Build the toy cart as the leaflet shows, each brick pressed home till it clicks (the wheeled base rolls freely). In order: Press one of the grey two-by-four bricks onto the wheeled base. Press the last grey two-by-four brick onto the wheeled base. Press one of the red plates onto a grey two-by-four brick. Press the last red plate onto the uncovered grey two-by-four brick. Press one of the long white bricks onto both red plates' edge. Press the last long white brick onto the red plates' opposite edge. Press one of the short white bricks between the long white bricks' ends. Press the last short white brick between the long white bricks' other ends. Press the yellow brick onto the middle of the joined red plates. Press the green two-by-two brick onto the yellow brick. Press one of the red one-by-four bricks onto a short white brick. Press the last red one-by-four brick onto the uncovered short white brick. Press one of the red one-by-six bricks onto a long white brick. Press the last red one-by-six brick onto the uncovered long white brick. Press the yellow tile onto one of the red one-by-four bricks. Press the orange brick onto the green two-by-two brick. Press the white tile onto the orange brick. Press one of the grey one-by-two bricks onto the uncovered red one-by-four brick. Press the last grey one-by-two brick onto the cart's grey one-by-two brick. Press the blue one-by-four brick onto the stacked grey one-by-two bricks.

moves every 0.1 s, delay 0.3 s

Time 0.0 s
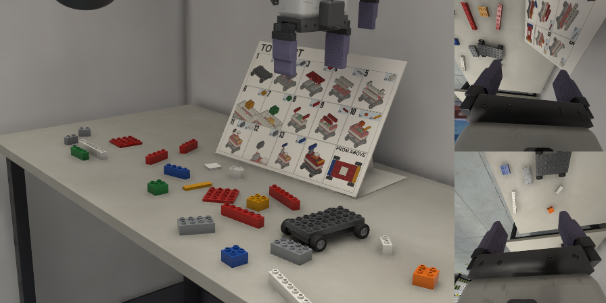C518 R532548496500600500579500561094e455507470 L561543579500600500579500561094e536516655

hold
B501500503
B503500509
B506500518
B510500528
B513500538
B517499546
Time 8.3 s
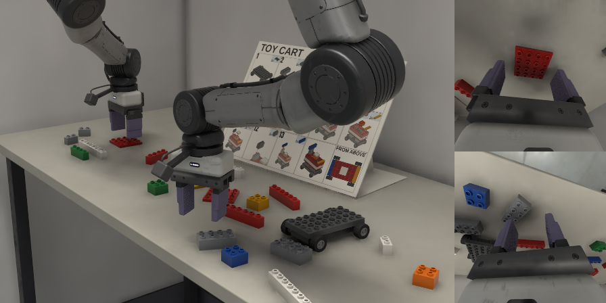C518 R491614513500600500408500539051e540542454 L436619664500600500444500583084e423528597

R504502487500475500500e499497485
R504504487500479500500e501497489
R502508491500488500500
R501512496
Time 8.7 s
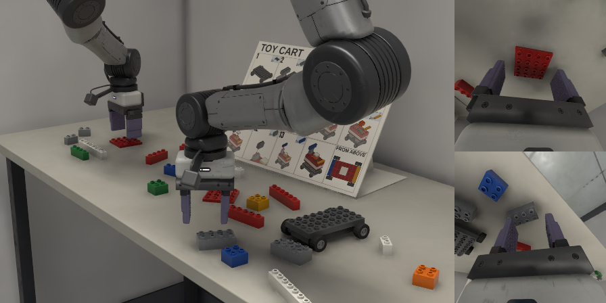C518 R493614508500600500400500496051e540541448 L436619664500600500444500583084e423528597

R500508499
R500502499500500500500
hold
hold
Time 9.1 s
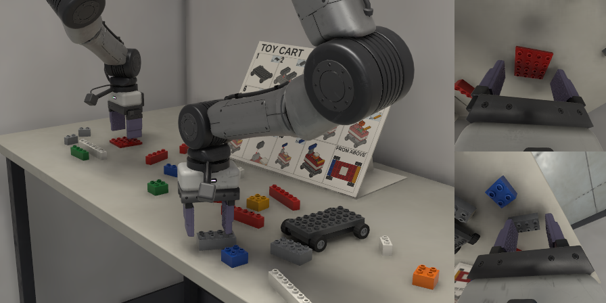C518 R493618505500600500402500481051e540540445 L436619664500600500444500583084e423528597

R506494500500498500488e501498494
R514489498500494500500e504494488
R530487495500485500500e520485490
R544489493500477500500e536477495
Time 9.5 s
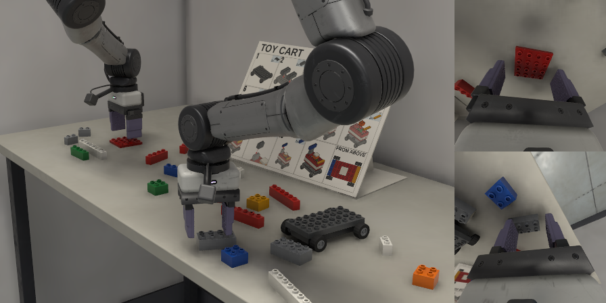C518 R494617504500600500402500481051e540540445 L436619664500600500444500583084e423528597

R553494493500472500500e536475492
R553498493500472500500e531475492
R547504492500477500500e521480492
R539509494500483500500e513486494
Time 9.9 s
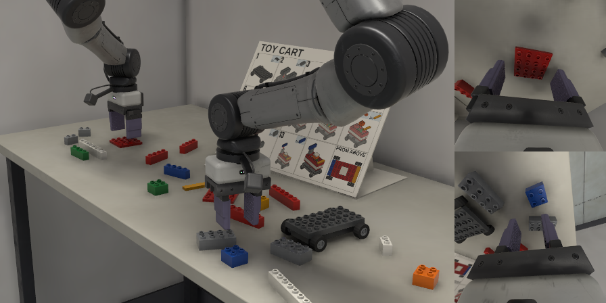C518 R512612502500600500413500451039e552531440 L436619664501600500444500583084e423528597

R523513496500490500500
R509513499
R500509500
hold
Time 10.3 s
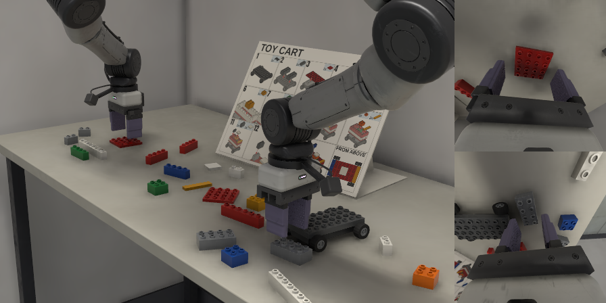C518 R528616499499600500429500430039e559525438 L436619664500600500444500583084e423528597

R500500500
hold
R500501500
R499505499
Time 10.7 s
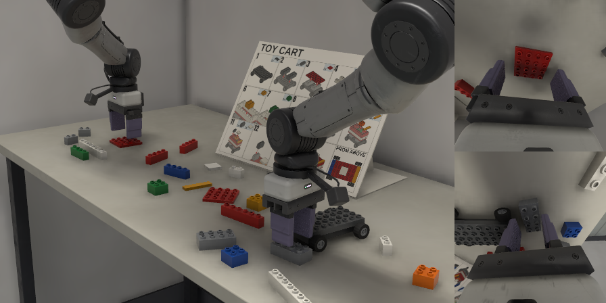C518 R528618499500600500429500429039e558526439 L436619664500600500444500583084e423528597

R498510498
R499512498500501499500
R500510500
R500508500500500500500
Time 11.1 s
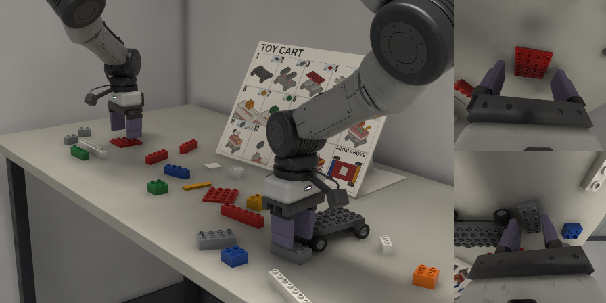C518 R528619499500600500429500430039e558526439 L436619664500600500444500583084e423528597

R500506500
hold
hold
hold
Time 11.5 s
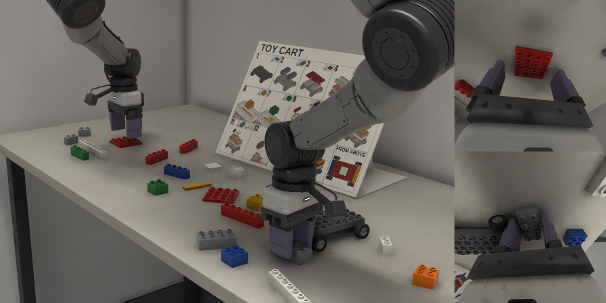C518 R528624499500600500429500430039e556528440 L436619664500600500444500583084e423528597

R500500500500500500460
hold
hold
hold
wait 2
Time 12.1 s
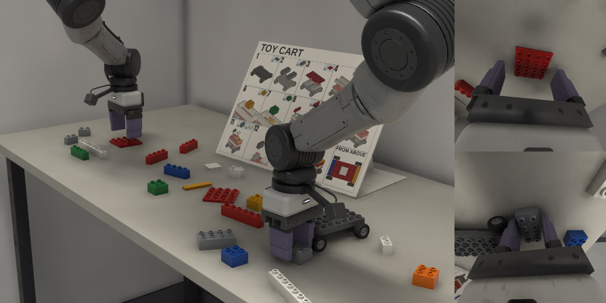C518 R528624498500600500429500430031e556528440 L436619664500600500444500583084e423528597

R500496500
R500489500
R502479502500502500500
R504467506500504500500
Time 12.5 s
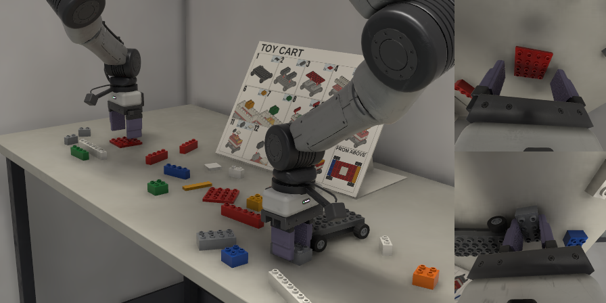C518 R528624499500600500429500430030e556528440 L436619664500600500444500583084e423528597

R510465516500507500500
R519473529500511500500e514494514
R522487536500512500500 L500500501
R521499533500510500500
